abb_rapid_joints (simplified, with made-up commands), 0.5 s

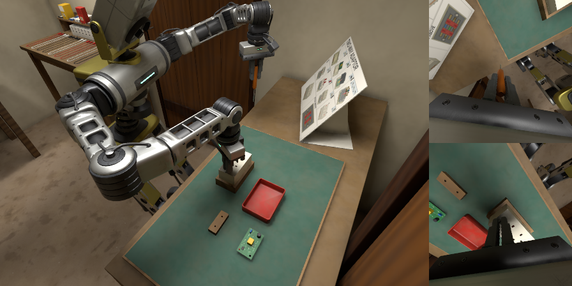R joints 95 32 -94 103 -86 88 -162, 426 -98 101, 0 0 -100, -79 62 0, 6. L joints 108 55 -84 108 106 -106 4, 399 240 236, 0 1 -100, -79 -62 -1, 15. Torso joints 366. Base. Camera 618 -555 668, -33 65 -68, 91 41 -5
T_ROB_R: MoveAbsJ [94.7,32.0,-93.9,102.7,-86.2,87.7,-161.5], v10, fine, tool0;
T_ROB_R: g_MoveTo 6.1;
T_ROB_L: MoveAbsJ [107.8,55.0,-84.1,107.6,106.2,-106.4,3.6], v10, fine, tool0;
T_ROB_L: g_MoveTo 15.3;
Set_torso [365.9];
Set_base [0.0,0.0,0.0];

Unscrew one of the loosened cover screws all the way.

T_ROB_R: MoveAbsJ [94.6,32.0,-93.7,102.7,-86.3,87.9,-167.7], v10, fine, tool0;
T_ROB_R: g_MoveTo 21.1;
T_ROB_L: g_MoveTo 0.0;
Set_base [-0.3,0.0,0.0];
